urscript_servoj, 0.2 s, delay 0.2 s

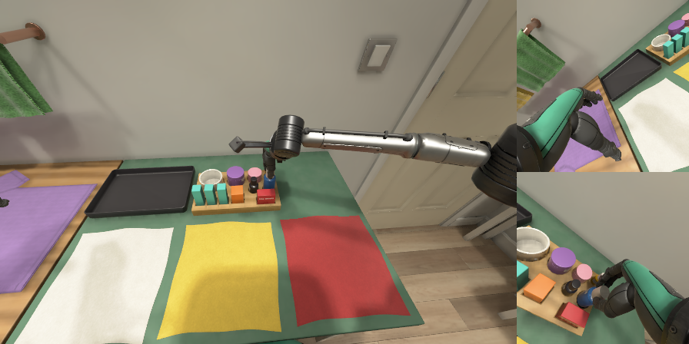R joints 94 39 -96 106 47 -71 76, 555 -83 889, 2 -2 -100, 100 0 2, 17, tips 17 29 124, 23 61 125, 6 62 125, -10 43 56, -22 41 51. L joints 107 125 -83 136 89 -67 12, 330 432 1009, -1 1 -100, -100 0 1, 96, tips 15 12 123, 21 -106 124, 4 -106 125, -13 -107 122, -28 -104 102. Torso joints 229. Base. Head -5 36. Camera 149 -8 1284, 71 -7 -70, -9 -100 1
servoj([1.6419, 0.6869, -1.6723, 1.8543, 0.8240, -1.2421, 1.3205]) # right
rq_move(209) # right
set_thumb([0.017, 0.029, 0.124]) # right
set_index([0.023, 0.061, 0.125]) # right
set_middle([0.006, 0.062, 0.125]) # right
set_ring([-0.010, 0.043, 0.056]) # right
set_little([-0.022, 0.041, 0.051]) # right
servoj([1.8594, 2.1826, -1.4536, 2.3673, 1.5511, -1.1702, 0.2009]) # left
rq_move(0) # left
set_thumb([0.015, 0.012, 0.123]) # left
set_index([0.021, -0.106, 0.124]) # left
set_middle([0.004, -0.106, 0.125]) # left
set_ring([-0.013, -0.107, 0.122]) # left
set_little([-0.028, -0.104, 0.102]) # left
set_torso([0.229])
set_base([0.000, 0.000, 0.0000])
set_head([-0.0874, 0.6296])

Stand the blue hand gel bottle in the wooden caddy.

servoj([1.6213, 0.6833, -1.6805, 1.8474, 0.7998, -1.2294, 1.3308]) # right
rq_move(248) # right
set_thumb([0.018, 0.049, 0.118]) # right
set_index([0.022, 0.051, 0.121]) # right
set_middle([0.006, 0.051, 0.121]) # right
set_little([-0.021, 0.041, 0.051]) # right
set_head([-0.0873, 0.6281])
